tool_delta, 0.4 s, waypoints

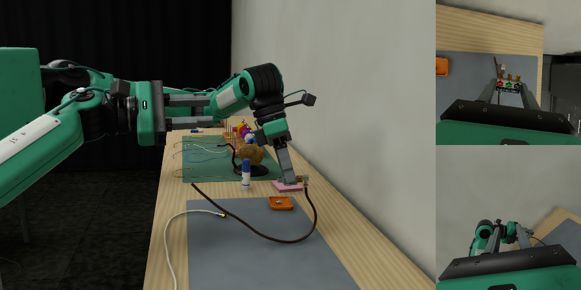R -24 123 703, 98 0 18, 13 70 -70, 34. L 151 277 793, 29 93 -23, -7 -22 -97, 54. Camera 441, 0 26 97, 100 0 0

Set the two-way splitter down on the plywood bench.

R500500500 L482442630522495513490
